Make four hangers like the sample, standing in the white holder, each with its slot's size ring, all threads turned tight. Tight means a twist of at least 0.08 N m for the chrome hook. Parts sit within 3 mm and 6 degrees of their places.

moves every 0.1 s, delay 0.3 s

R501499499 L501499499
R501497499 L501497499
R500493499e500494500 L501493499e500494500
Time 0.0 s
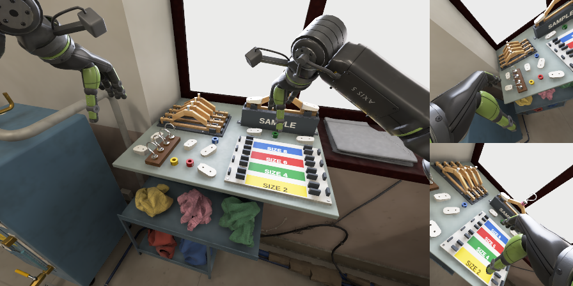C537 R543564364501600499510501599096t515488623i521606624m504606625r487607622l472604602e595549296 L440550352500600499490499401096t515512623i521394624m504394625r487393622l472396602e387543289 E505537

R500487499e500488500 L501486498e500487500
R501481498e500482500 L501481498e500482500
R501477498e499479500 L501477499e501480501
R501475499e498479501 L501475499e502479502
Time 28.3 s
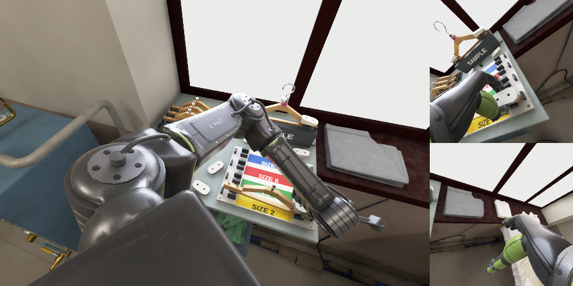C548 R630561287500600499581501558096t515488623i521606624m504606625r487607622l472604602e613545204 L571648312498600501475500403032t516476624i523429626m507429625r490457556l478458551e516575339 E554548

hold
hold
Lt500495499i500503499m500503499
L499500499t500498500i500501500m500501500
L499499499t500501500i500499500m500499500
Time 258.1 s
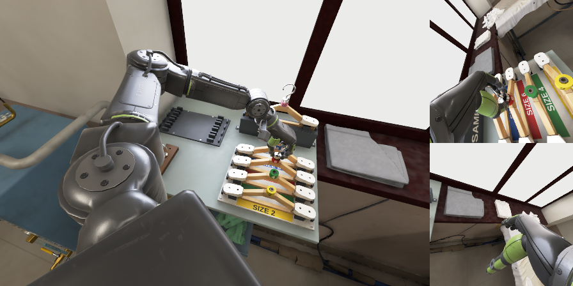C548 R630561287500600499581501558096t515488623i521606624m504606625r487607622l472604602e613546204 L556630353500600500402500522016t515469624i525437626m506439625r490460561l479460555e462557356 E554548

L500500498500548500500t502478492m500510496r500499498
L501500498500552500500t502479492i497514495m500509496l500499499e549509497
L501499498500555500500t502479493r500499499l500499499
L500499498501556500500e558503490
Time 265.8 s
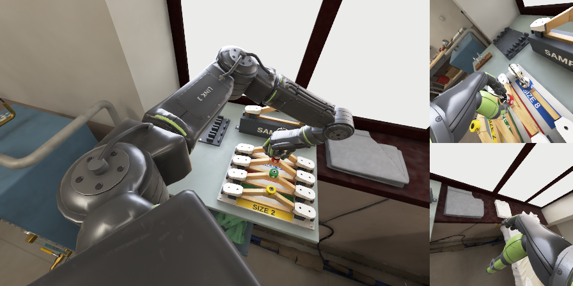C548 R630561287500600499581501558096t515488623i521606624m504606625r487607622l472604602e613546204 L555630352499600499590500456020t515472625i524437626m506437626r490460566l479461560e509552347 E554548

L499499500500553500500t504464484i497521492m499515492r500500497
L499499500500555500500m499514493r500500497l501500497e471486510
L499499499500555500500t505467486i495521492r500500497e461495512
L499499499500555500500t506470487i495520492m499513494r500500497l501499498
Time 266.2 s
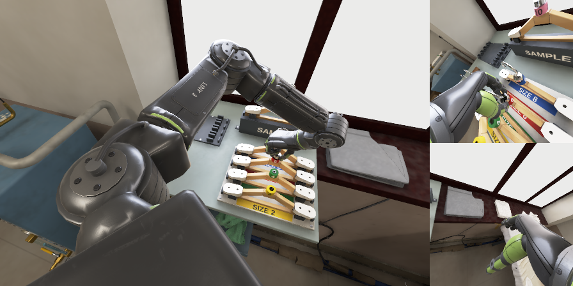C548 R630561287500600499581501558096t515488623i521606624m504606625r487607622l472604602e613546204 L555630352500600499553499415016t514469624i525438626m506440624r490460564l479461558e501547351 E554548

L499499500500555500500t506473489i495519493m500511495r500500497l500499498e448509510
L500499500500555500500t506475490i495516494m500509496l500500498
L500499500500554500500t506478492i495515494m500507497r500499497l500500498
L500499499500549499500t505479493i496515495m500506498l500499498e468497499
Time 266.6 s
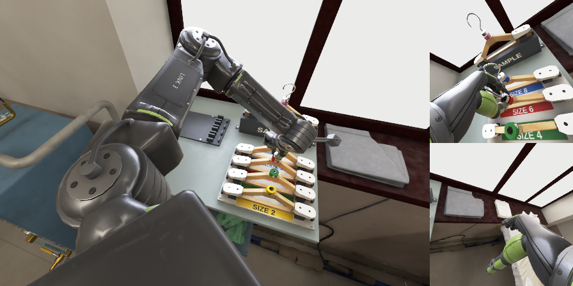C548 R630560287500600499581501558096t515488623i521606624m504606625r487607622l472604602e613546204 L555630352499600499472499404014t513469624i526438626m505441624r490460561l479461555e482546356 E554548

L500500499500542500500t504480493i497515495
L500500499500537500500t504481494m501505498r500499499l500499499
L500500500500528500500l500499499e504483498
L500500500500521500500
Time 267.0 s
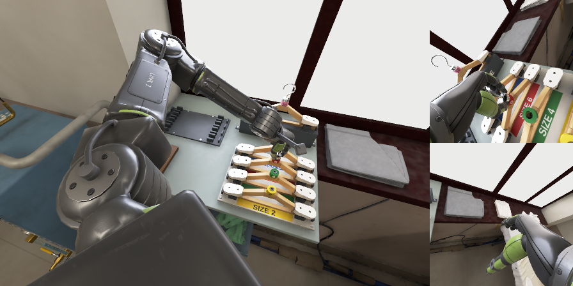C548 R630561287500600499581501558096t515488623i521606624m504606625r487607622l472604602e613546204 L555630352499600499413499452016t515469624i524437626m505441624r490459558l479460552e467545356 E554548

L500499499500519500500t503479493r499499499e510488499
L500499500500518500500e504501501
L501500500501518500500t502482494i497515495m500504499r499499499e498513502
L500500498501520500500t502484495i497513495m500502499r500499499e493523502
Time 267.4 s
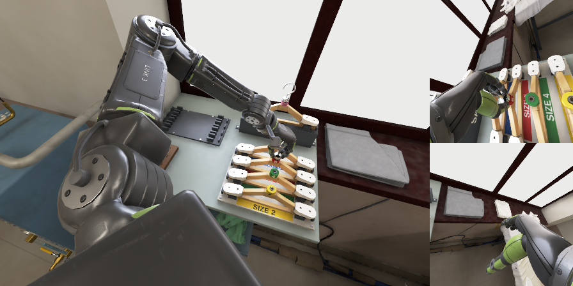C548 R630560287500600499581501558096t515488623i521606624m504606625r487607622l472604602e613545204 L555629352500600499400500490016t516470624i525437626m506441624r490458557l478459551e468538355 E554548

L499499497500524500500t503483495i497514495m500503499e495532503
L499499498500528501500t503481494i497515495m500504499e498534503
L500500499500531500500t503477492i496517494m500506498
L500500498500536500500t503478492
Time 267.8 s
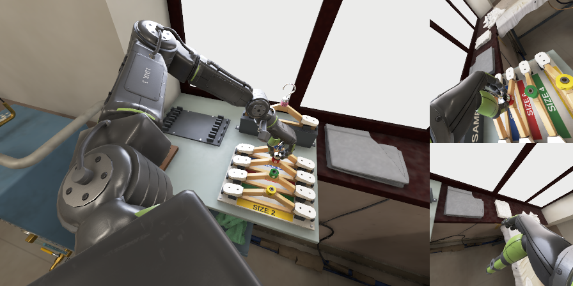C548 R630560287500600499581501558096t515488623i521606624m504606625r487607622l472604602e613545204 L556629353500600500402500519016t515470624i525437626m506441624r490457556l478458551e466547356 E554548

L500499497500544500500t503476492i496517494
L500500497500551500500
L500500498500555500500
L500500498501556501500t503477492
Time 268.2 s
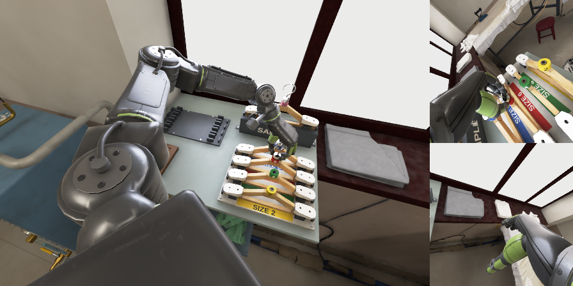C548 R630561287500600499581501558096t515488623i521606624m504606625r487607622l472604602e613546204 L556630353500600499423500564016t516470624i524437626m506441624r490457556l478458551e472557357 E554548

L499500497501557501500e556503486
L499500497501557501500t503479493m500505498e555497483
L499499498501556501500
L499499499501556501500e540498482
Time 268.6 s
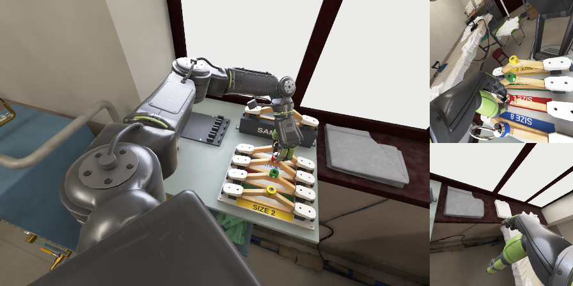C548 R630561287500600499581501558096t515488623i521606624m504606625r487607622l472604602e613546204 L556630352500600499495501600016t516469624i524437626m506441624r490457556l478458551e494561353 E554548

L498499499501556500500
L498499500502553500500t502480493i497517494m500504498e521490490
L499499500502545500500
L499499500501533501500
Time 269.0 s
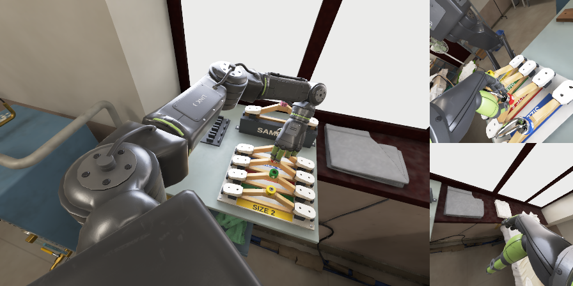C548 R630561287500600499581501558096t515488623i521606624m504606625r487607622l472604602e613546204 L556630352500600498571501570016t516469624i524437626m506441624r490457556l478458551e509559347 E554548

L499499500501517501500t501479493
Lt501480493m500504499
Lt501485496i498514496m500502500
Li498514495
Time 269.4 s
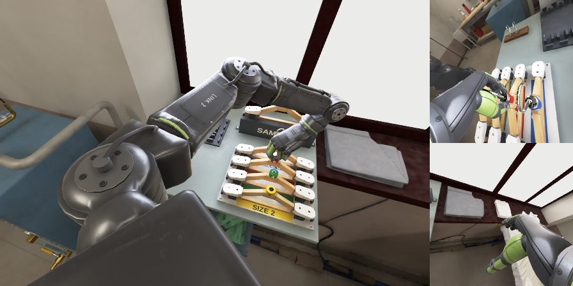C548 R630561287500600499581501558096t515488623i521606624m504606625r487607622l472604602e613546204 L555630352499600499598501518016t516469624i524437626m506441624r490457556l478458551e512556345 E554548

Lt501491497i498509497m500501499
Lt500498500i499501500
Lt500501500i499498500m500498500
Lt500503500i500496500m500496500
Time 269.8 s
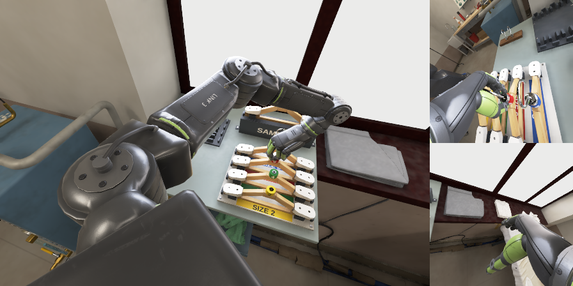C548 R630561287500600499581501558096t515488623i521606624m504606625r487607622l472604602e613546204 L555630352499600500598501517016t515470624i524437626m506440625r490457556l478458551e513556345 E554548

L499499498t500507499i500492499m500491500r500501501l500501501
L499496498t500512500i500488499m500485501r500501502l501502503
L499493499t500508500i500492499m500490501r500502506l501502505
L500489499500497500500i500497500r500501504
L501488498500491499500t500499500i500501500
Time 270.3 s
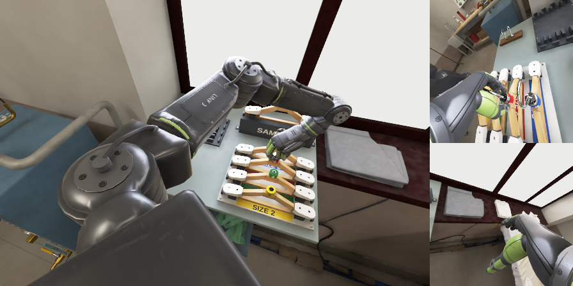C548 R630561287500600499581501558096t515488623i521606624m504606625r487607622l472604602e613546204 L555630351499600500598501517029t515475624i524430626m506433624r490458556l478459551e512556345 E554548

L501490498500480499500t500499500r500502503l500500502
L501494499500468500500r500502503
L500497500500455500500r500501503l500500502e495506503
L500499501500448500500l500500502
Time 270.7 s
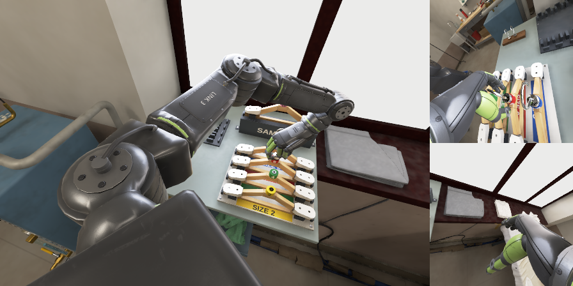C548 R630561287500600499581501558096t515488623i521606624m504606625r487607622l472604602e613546204 L556626351500600500596500528041t515481624i524425625m506426625r490459561l479461556e511555346 E554548

L500499502500445499500r500499502
L498499502500445499500l501500501e464503515
L498498501500445499500
L498498501500445500500e454499514
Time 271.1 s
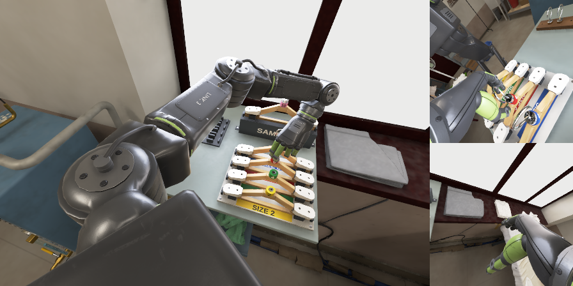C548 R630562287500600499581501558096t515488623i521606624m504606625r487607622l472604602e612546204 L557626352500600500556500583040t515481624i524425625m506426625r490461565l478461558e504559349 E554548

L498499501500445500500
L498499500500445499500e447493507
L498498500500446498500
L498498499501450499500
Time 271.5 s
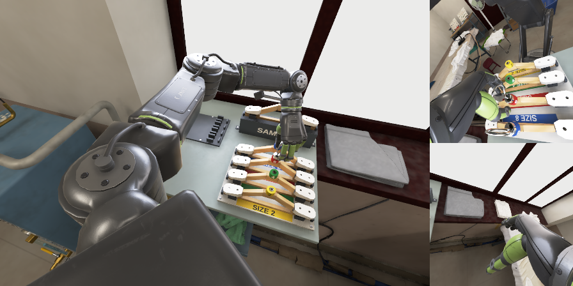C548 R630560287500600499581501558096t515488623i521606624m504606625r487607622l472604602e613546204 L557625353499600500476500597040t515481624i524425625m506426625r490460566l479461559e484556356 E554548

L497499498500459499500
L498498497500466499500
Re499500501 L498499498500469500500e491481499
L499499498500471500500
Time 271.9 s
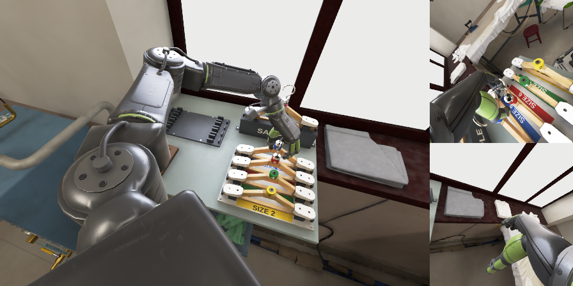C548 R630562287500600499581501558096t515488623i521606624m504606625r487607622l472604602e613546203 L556626353499600499414499551040t515481624i524425625m506426625r490460566l479461559e465554356 E554548

L499498498500473500500e495493499
L498498497500473500500e494506500
L498500498500473500500
L499500499500471500500
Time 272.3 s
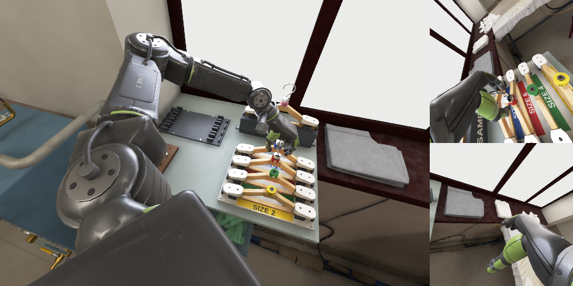C548 R630561287500600499581501558096t515488623i521606624m504606625r487607622l472604602e613545204 L555625353499600499400499508040t515481624i524425625m506426625r490460566l479461559e461547356 E554548

L499499498500467500500
L500497498501464499500
L499498497501459500500
L499499497500452500500e536505503
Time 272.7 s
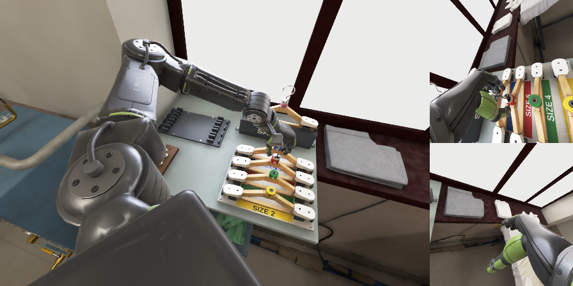C548 R630562287500600499581501558096t515488623i521606624m504606625r487607622l472604602e613546203 L554627353499600498406499466040t515481624i524425625m506426625r490460566l479461559e461552356 E554548

L500499497500446500500
L501498497501445500500e553503499
L501499496501448500500
L501503497500456501500
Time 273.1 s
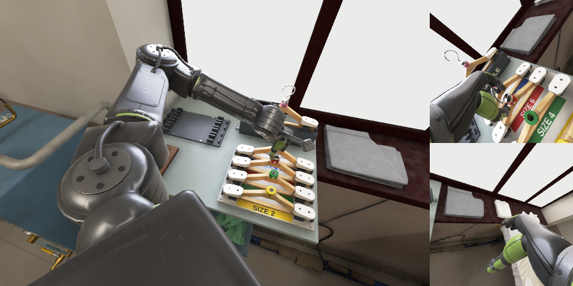C548 R630562287500600499581501558096t515488623i521606624m504606625r487607622l472604602e613546204 L554626352500600499447499415040t515481624i524425625m506426625r490460566l479461559e474554357 E554548

L501506498500469501500
L501509499500485501500
L500508500
L499504500
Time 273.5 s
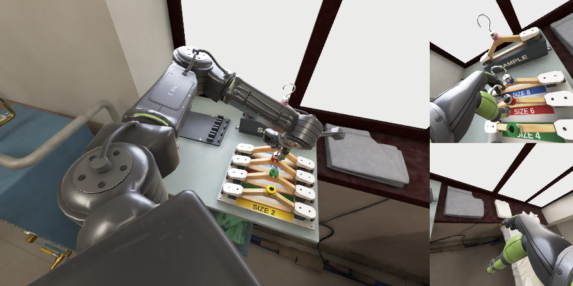C548 R630561287500600499581501558096t515488623i521606624m504606625r487607622l472604602e613545204 L554626352500600499515499401040t515481624i524425625m506426625r490460566l479461559e491556354 E554548

Le501497500
hold
hold
L500500499t500490500i500511500m500511500
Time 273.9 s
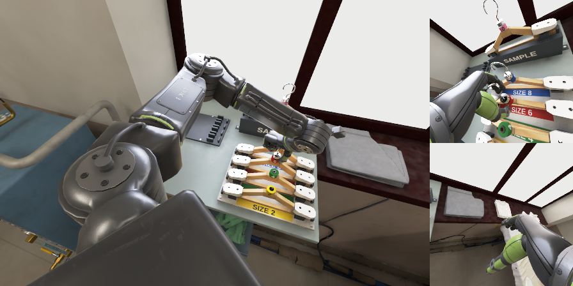C548 R630561287500600499581501558096t515488623i521606624m504606625r487607622l472604602e613545204 L555629352500600500522500403040t515481624i524425625m506426625r490460566l479461559e493557354 E554548

L499501500t500488500i500512500m500512500
Lt500489500i500513500m500512500
L499499499500502500500t500496500i500506500m500505500
L499499499500516500500t501494498i499504499m500503499
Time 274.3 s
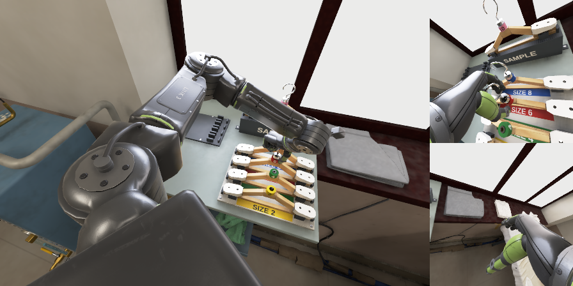C548 R630561287500600499581501558096t515488623i521606624m504606625r487607622l472604602e613545204 L555630352500600500522500402030t515476624i524431626m506431626r490460566l479461559e493557354 E554548

L499500500500531500500t502477491i498511495m500509495r500500498l500500498
L499500500500543500500t504465484i497517493m500515492r500500497e466493506
L499499500500550500500t503470487i497516494m500512494r500500497l501500497
L499499499500552500500t503467485i496518493m499514493r500500497
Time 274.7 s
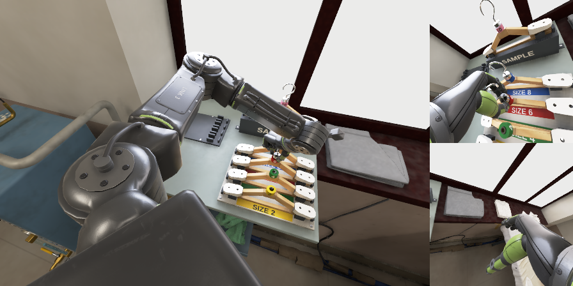C548 R630561287500600499581501558096t515488623i521606624m504606625r487607622l472604602e613545204 L554630352499600499506499400018t515471624i524437626m506439625r490460566l479461559e487556355 E554548

L499499499500552500500t503468485r500500497l501499498e459493501
L500499500499548499500t503469486i497518493r500500497l500500498
Re500500500 L500499499499543500500t503471487i498518493m500513493r500500497l500500498e480488498
L500499499500538500500t502472488i498517494m500512494l500500498
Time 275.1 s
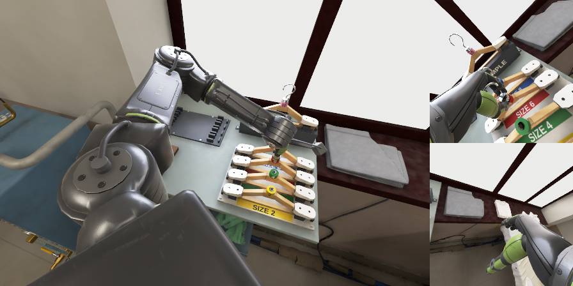C548 R630561287500600499581501558096t515488623i521606624m504606625r487607622l472604602e613546204 L555631352499600500437499423016t516468624i523437625m506439625r490460562l479461556e469553357 E554548

L500499500500530499500t502473489i498516494m500511495r500499497l500499498
L500499500500525500500t502473489l500499498
L500499499500523500500t501476491i498514495m499510496
L500499499500522500500t501479492i498512496m499508496r499499499l500499499
